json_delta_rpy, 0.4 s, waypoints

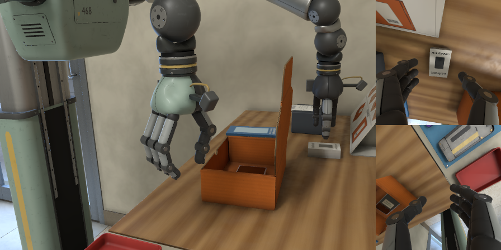R 440 -247 913, 0 0 -100, -54 -84 0, 48, tips 0 -34 145, 23 32 147, 0 32 147, -23 32 147. L 658 245 842, 0 4 -100, 6 -100 -4, 83, tips 0 51 145, 23 -49 147, 0 -49 147, -23 -49 147. Base. Camera 662 -759 1135, -37 89 -28, 93 37 -5

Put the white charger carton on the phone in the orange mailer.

{"right": {"position": {"x": 0.1, "y": -0.2, "z": -0.1}, "thumb": {"thumb_x": 0.0, "thumb_y": -0.1, "thumb_z": 0.1}, "index": {"index_x": 0.0, "index_y": -0.2, "index_z": 0.0}, "middle": {"middle_x": 0.0, "middle_y": -0.2, "middle_z": 0.1}, "ring": {"ring_x": 0.0, "ring_y": -0.7, "ring_z": 0.2}}, "left": {"position": {"x": -0.9, "y": -0.8, "z": -56.4}, "rotation": {"roll": 0.0, "pitch": 0.0, "yaw": -0.8}, "grip": 0.65, "thumb": {"thumb_x": 0.0, "thumb_y": 0.1, "thumb_z": 0.0}, "index": {"index_x": 0.0, "index_y": 0.1, "index_z": 0.0}, "middle": {"middle_x": 0.0, "middle_y": -0.6, "middle_z": 0.0}, "ring": {"ring_x": 0.0, "ring_y": -0.1, "ring_z": 0.0}}, "base": {"forward": 0.1, "left": 0.1, "turn_left": 0.0}}
